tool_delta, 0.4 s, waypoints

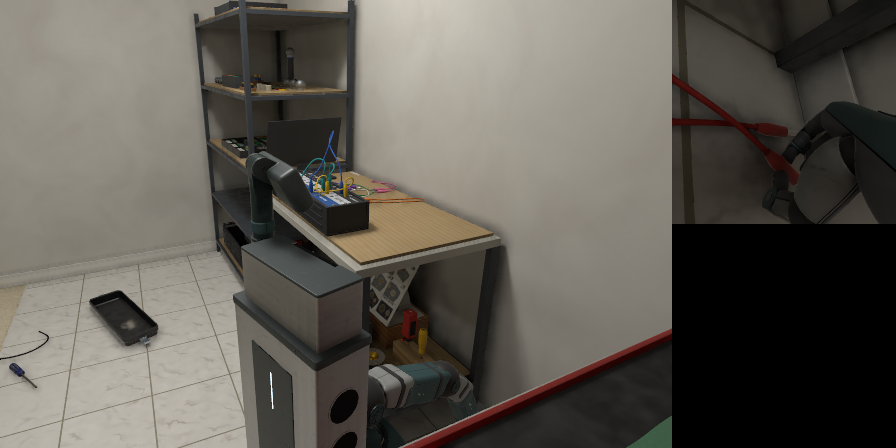R 539 1327 1208, 26 95 -15, 44 2 90, 2, tips 18 34 106, 18 58 108, 7 44 64. Base. Camera 1339, 0 35 94, 100 0 0

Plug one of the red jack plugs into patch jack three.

R495500483500500500498t500502500i501496499m500501502 B500500500
